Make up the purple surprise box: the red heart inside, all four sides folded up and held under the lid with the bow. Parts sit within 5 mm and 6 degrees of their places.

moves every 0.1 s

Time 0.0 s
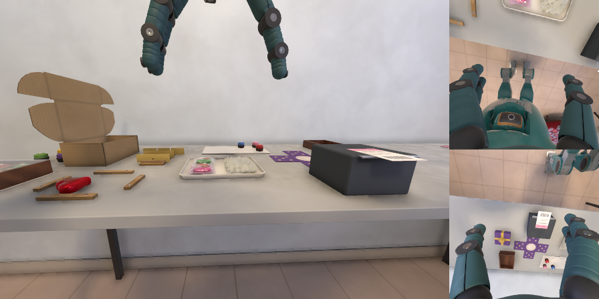C512 R592469299500600500402500479126t500425646i512574647m488574647e637445250 L499487299500600500598500520126t500575645i512426647m488426647e427441292

hold
B500499500
B501495500
B503491500
B504486500
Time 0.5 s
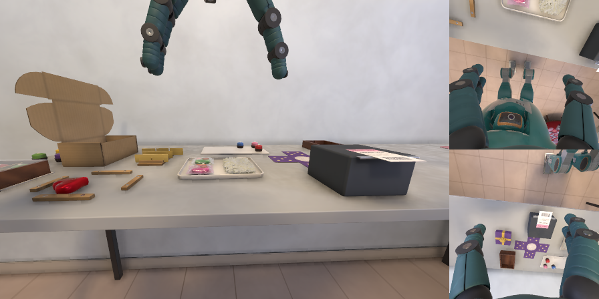C512 R593469300501600500402501479126t500425646i512574647m488574647e637445250 L500487300500600501598500520126t500575645i512426647m488426647e427441293

B506482500
B507478500
B508474500
B508471500
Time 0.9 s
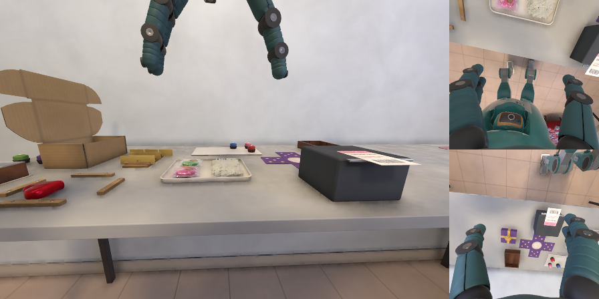C512 R595468302501600500402501480126t500425646i512574647m488574647e639444252 L502486303500600500598500519126t500575645i512426647m488426647e429440296

B509469500
B510467500
B510465500
B511463500
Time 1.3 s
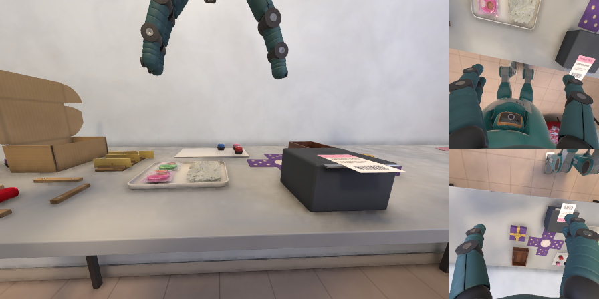C511 R593465298501600500402501479126t500425646i512574647m488574647e638441248 L500483298500600500598500520126t500575645i512426647m488426647e428437291

B511463500
B511463500
B511464500
B511464500
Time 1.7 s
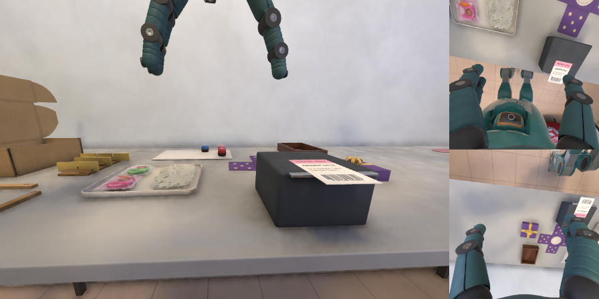C513 R594467299500600500402500479126t500425646i512574647m488574647e638443249 L501485299500600500598500520126t500575645i512426647m488426647e428439292

B510466500
B509468500
B508471500
B508474500
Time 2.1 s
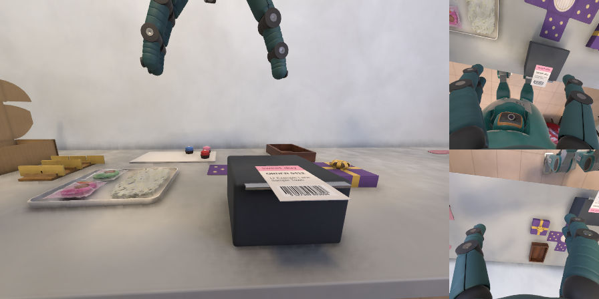C512 R593470296500600500402500479126t500425646i512574647m488574647e637446246 L499488296500600500598500520126t500575645i512426647m488426647e427441289

B507478500
B505482500
B504486500
B503490500
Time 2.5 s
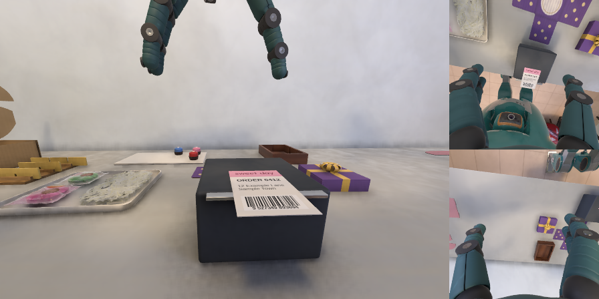C512 R591465302500600500402500478126t500425646i512574647m488574647e635441253 L498483302500600500598500520126t500575645i512426647m488426647e425437294

B502494500
hold
hold
hold
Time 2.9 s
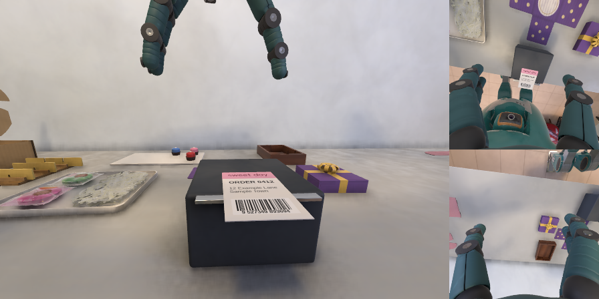C513 R594463298500600500402500479126t500425646i512574647m488574647e639439248 L501481298500600500598500520126t500575645i512426647m488426647e429435291

hold
hold
hold
hold
R500500500500499500500
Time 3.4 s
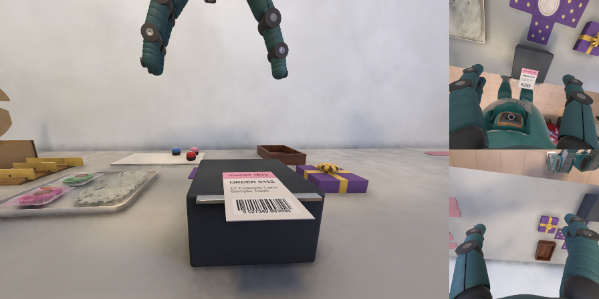C512 R595463298500600500402500479126t500425646i512574647m488574647e639439248 L501481298500600500598500520126t500575645i512426647m488426647e429435291

R501501501500498501500
R501502501500498501500
R501502501500498501500e501503500
R502503501500497501500e502506501
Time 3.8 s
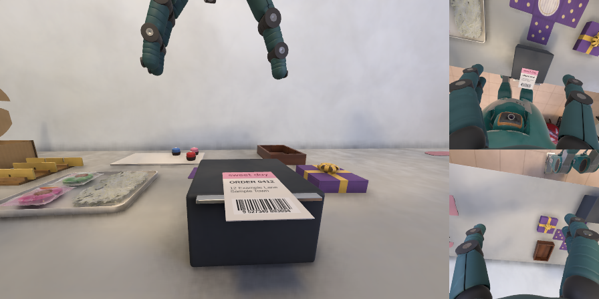C512 R595464298499600500403499476126t500425646i512574647m488574647e639440248 L501481298500600500598500520126t500575645i512426647m488426647e429435291

R502503501500496502500e502506500
R502503502500495502500
R502504502500495502500e502506499
R502505502501495502500e502508501
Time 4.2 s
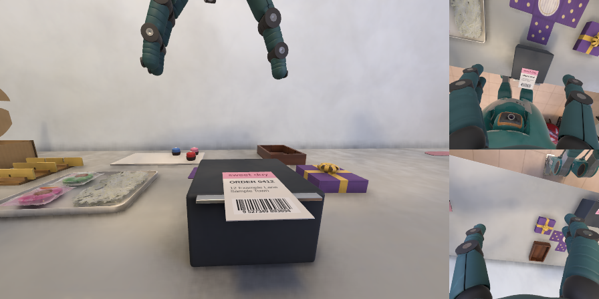C512 R596466299496600500405496469126t500425646i512574647m488574647e640442248 L501481298500600500598500520126t500575645i512426647m488426647e429435291

R502505503501494503500e502509501
R502506503500493503500e502508501
R502507503500492503500e502509501
R502507504501492503500e502510502
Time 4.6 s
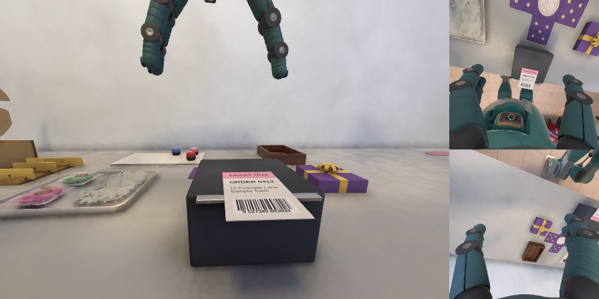C512 R597468300491600500409492458126t500425646i512574647m488574647e641446248 L501481298500600500598500520126t500575645i512426647m488426647e429435291

R501507505501491504500e502510502
R501508505501490504500e502510502
R501509505501490504500e502512503
R500509506501490504500e502513504
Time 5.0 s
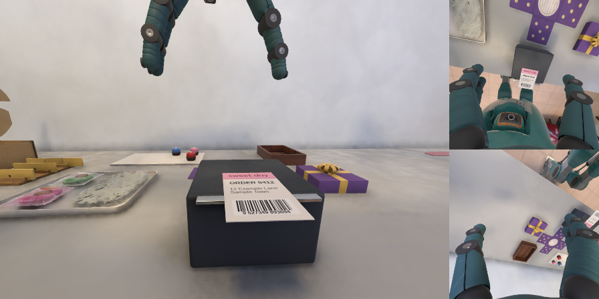C512 R597472303485599500417487445126t500425646i512574647m488574647e642451249 L501481298500600500598500520126t500575645i512426647m488426647e429435291

R499510507502489504500e501513505
R498510508502487504500e501513506
R497510508502487505500e500513508
R496511509502487505500e500513508
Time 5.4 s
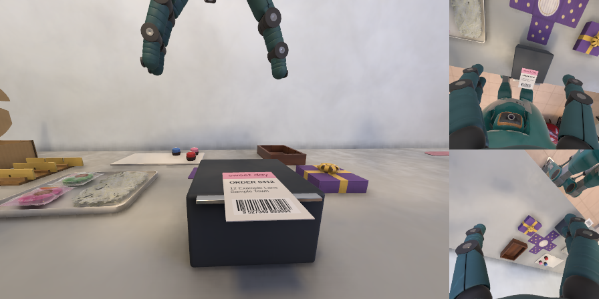C512 R596477306478598499430484430126t500425646i512574647m488574647e642457252 L501481298500600500598500520126t500575645i512426647m488426647e429435291

R495512510502486505500e500515509
R494511510503485505500e499514510
R493511511503485505500e498513512
R491511511503484505500e497515515
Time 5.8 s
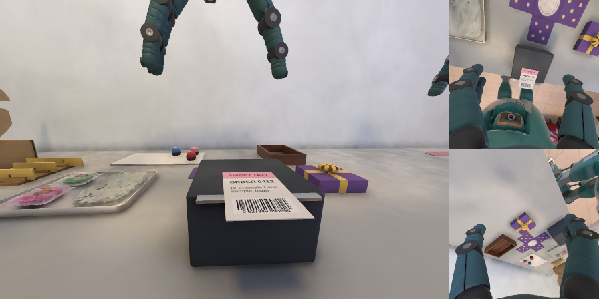C512 R592481311472596497449482416126t500425646i512574647m488574647e642463256 L501481298500600501598500520126t500575645i512426647m488426647e429435291

R489510512504483505500e497513514
R488510512504483504500e496512515 Le500500500
R487509513504483504500e495511516 Le500500500
R486509513505482504500e494510517 Le500500500
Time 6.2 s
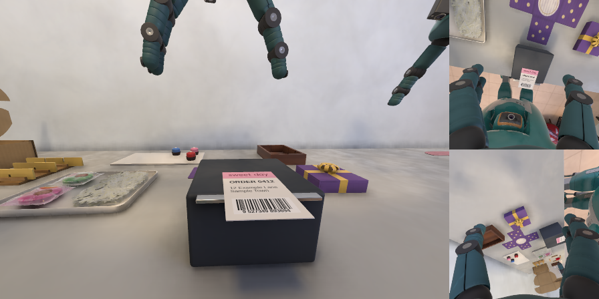C512 R587486316467594494475485404126t500425646i512574647m488574647e640468263 L501481298500600500598500520126t500575645i512426647m488426647e429435291

R485509513505482504500e494509517 Le500500500
R483508513505482504500e492508519
R482507513505481504500e492508519
R482505513505481503500e491505520
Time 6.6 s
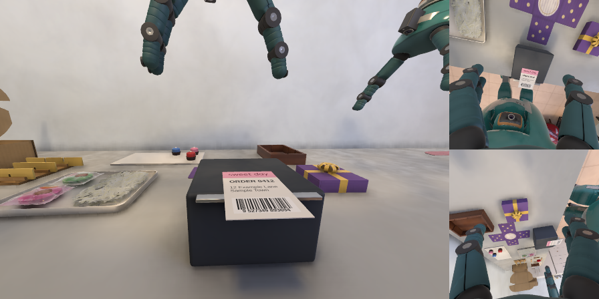C512 R579489322464593490504491400126t500425646i512574647m488574647e636471271 L501481298500600500598500520126t500575645i512426647m488426647e429435291

R481504513505481502500e491502519
R480503512506481502500e490500519
R480503511506481502500e490499518
R481502511506481502500e489500519
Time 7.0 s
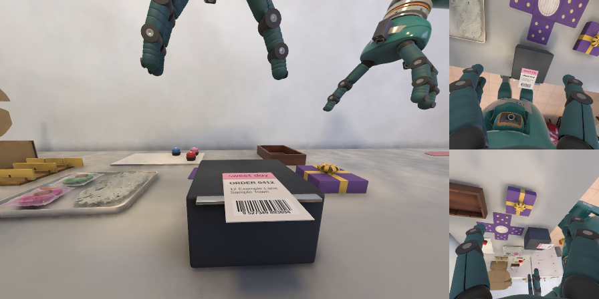C512 R571491327465593488533500406126t500425646i512574647m488574647e632471280 L501481298500600500598500520126t500575645i512426647m488426647e429435291

R481500511506482502500e489497518
R481499511506482501500e489494517
R481499510506482500500e489492516
R482498509506482500500e489490515
